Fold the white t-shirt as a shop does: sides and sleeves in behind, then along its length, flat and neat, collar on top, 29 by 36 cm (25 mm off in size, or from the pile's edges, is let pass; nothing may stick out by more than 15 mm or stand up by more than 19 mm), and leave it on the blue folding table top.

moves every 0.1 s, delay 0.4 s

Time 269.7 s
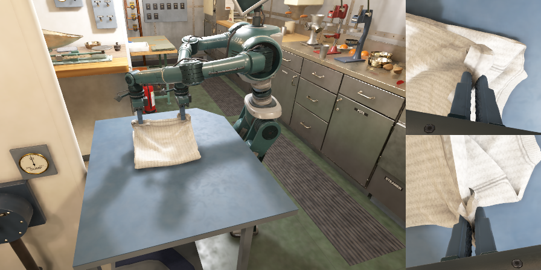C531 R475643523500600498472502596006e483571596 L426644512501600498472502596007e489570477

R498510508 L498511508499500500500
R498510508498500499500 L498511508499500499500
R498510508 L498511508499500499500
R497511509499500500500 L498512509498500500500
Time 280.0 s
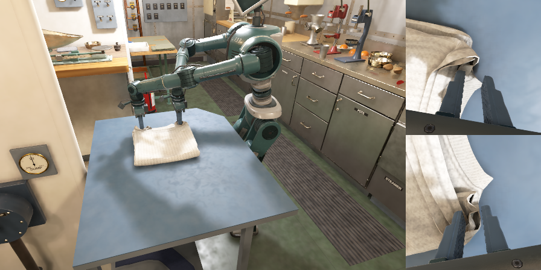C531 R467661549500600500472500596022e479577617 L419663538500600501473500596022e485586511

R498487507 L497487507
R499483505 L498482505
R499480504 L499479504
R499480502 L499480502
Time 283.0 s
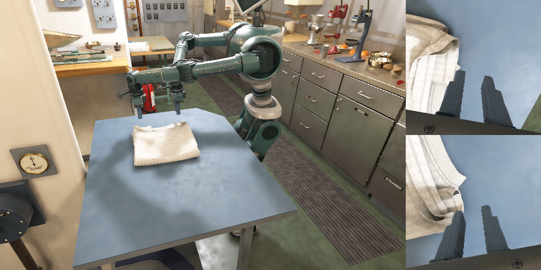C531 R466650555499600505472495596022e478570622 L417652545499600505472495596022e484580511

R505500477 L505499477499500500500
R506500475499500500500 L506499474
R506499474 L506499473
R505499473 L506499473
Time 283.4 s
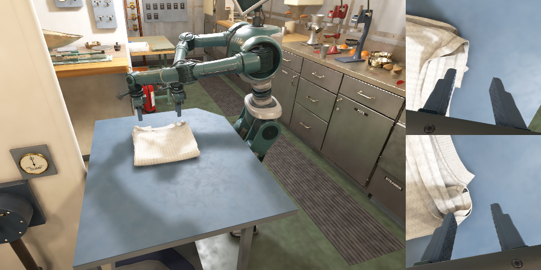C531 R467650550499600505472495596054e479570617 L419652539499600505472495596053e484579502

R505500473 L506500473
R506500474499500500500 L506500472499500500500
R506500474 L506500473
R506500474 L506499473
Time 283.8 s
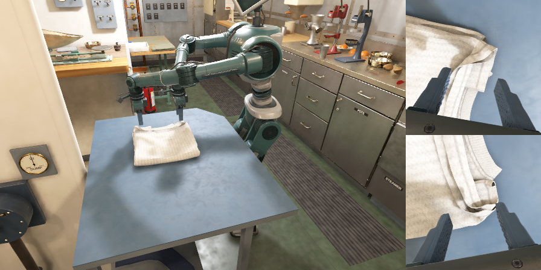C531 R470650539499600504472496596056e480572607 L422651528499600504472496596056e486577490

R506499474 L507499473
R506499474499500500500 L507500473
R506499474 L506500474499500499500
R506500474499499500500e512508477 L505499474
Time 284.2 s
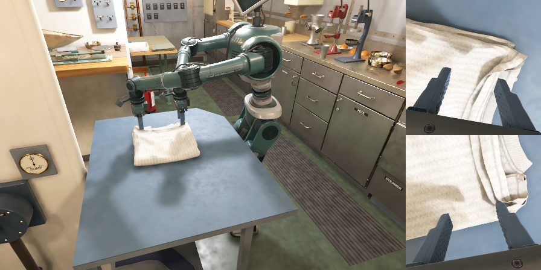C531 R473650527499600504472496596056e483574596 L425651516499600503472496596056e489576479

R505500477e514532485 L505499475
Re510536495 L505500478
R498501499500501500500 L504500484
R498500501 L502500493
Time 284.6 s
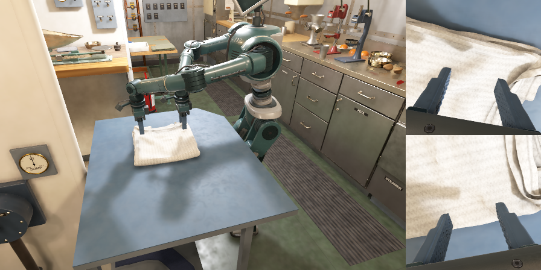C531 R476649515500600503472497596056e488576586 L428651504500600503472497596056e493575470

hold
hold
L499500500
hold
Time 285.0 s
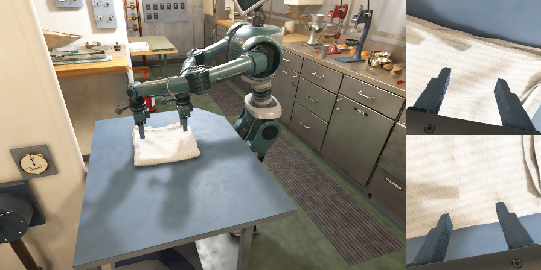C531 R476649513500600503472498596056e491585584 L430651497500600503472497596056e496574466

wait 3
R498500504 L498500505
R497500508 L497500509499500500500
R495500512 L495500514
R494500516499500500500 L494500518
R493499520 L493500523
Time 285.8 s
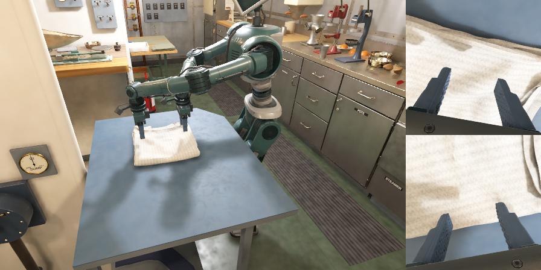C531 R476649513500600502472498596056e491585585 L430651497500600503472497596056e495574466

R492499522 L493500525499500500500
R492499523 L493499526
R492500522499500499500 L492499525499500500500
R493500520 L492500523
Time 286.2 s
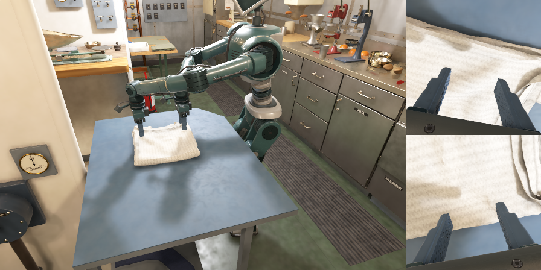C531 R474649519500600502472498596056e487585593 L428650503500600502472498596056e492575472

R494500518 L494500520
R495500513 L496500515
R496500509500500500500 L497500510
R498500505 L498501505
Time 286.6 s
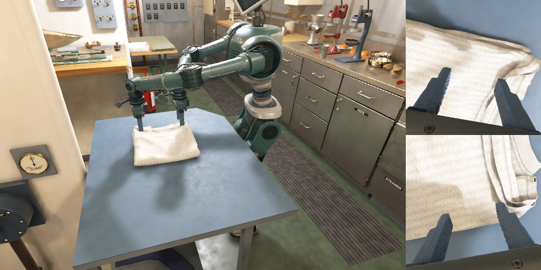C531 R471649528500600500472500596056e483585603 L424650514500600500472500596056e488575481

hold
hold
hold
hold
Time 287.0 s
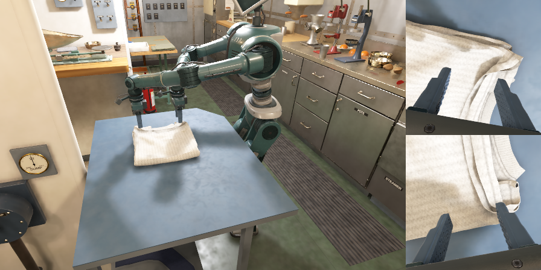C531 R469648533500600500472500596056e482585607 L422650520500600500472500596056e487576486

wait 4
B497499500
B487497500
L501499500499500500500 B476494500
B474494499
B484496499
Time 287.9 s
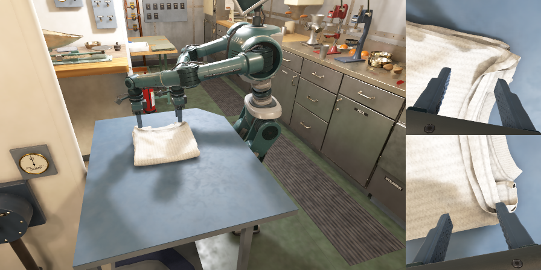C531 R469648534500600500472500596056e483585607 L422650520500600500472500596056e487576486

hold
hold
hold
hold
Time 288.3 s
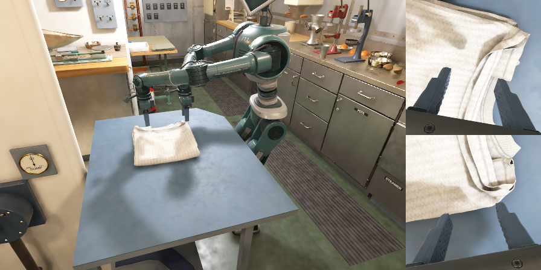C531 R479648537500600500472500596056e492585610 L432649524499600499473500596056e496576489

hold
hold
hold
hold
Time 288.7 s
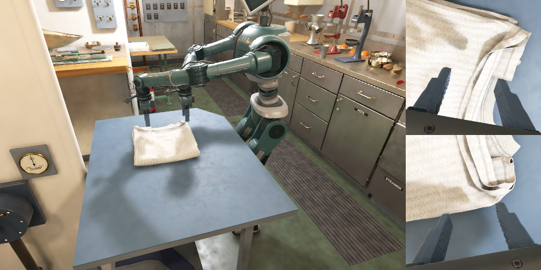C531 R478648536500600500472500596056e491585610 L431650523500600499473500596056e496576489

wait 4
B499503500
B498509500
B497514500
B496519500
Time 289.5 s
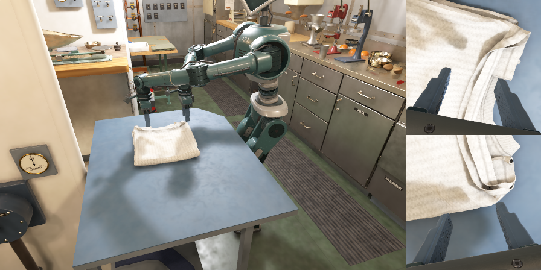C531 R478648536500600500472500596056e491585610 L431650523500600499473500596056e496576489

B495524500
B494528500
B494531500
B493533500
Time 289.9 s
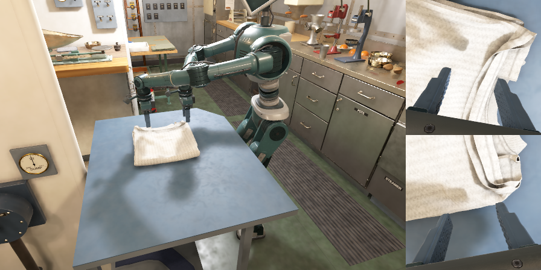C531 R479648532500600500472500596056e493585604 L433650519500600499473501596056e497576483

B492534500
B492535500
B493535500
B493533500
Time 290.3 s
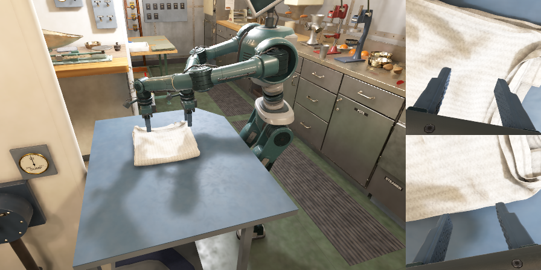C531 R482648519500600500472500596056e496585591 L436650506500600499473501596056e500576470

B493532500
B494529499
B495525499
B495520500
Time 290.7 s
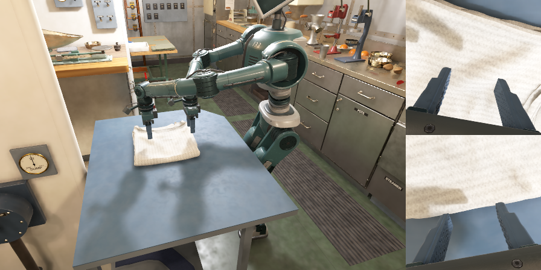C531 R486648504500600500472500596056e500585575 L440650491500600499473500596056e504576454

B496516500
B498511500
B499506500
hold
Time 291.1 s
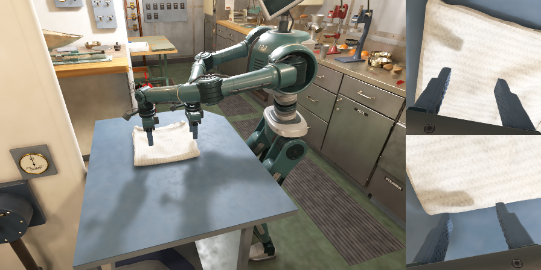C531 R489648492500600500472500596056e503585564 L443650479500600500473500596056e507576443

hold
hold
hold
hold
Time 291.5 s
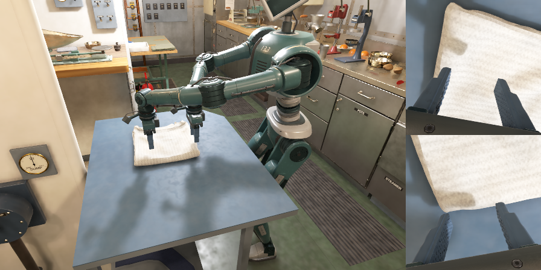C531 R490648488500600500472500596056e504585561 L444650474500600500473500596056e508576440

R500499500500503500500 L500499499500497500500
R500499499500505500500 L499499498500494500500
R501498499500508500500 L499498496500492500500
R501498498500512500500 L499498495500489500500
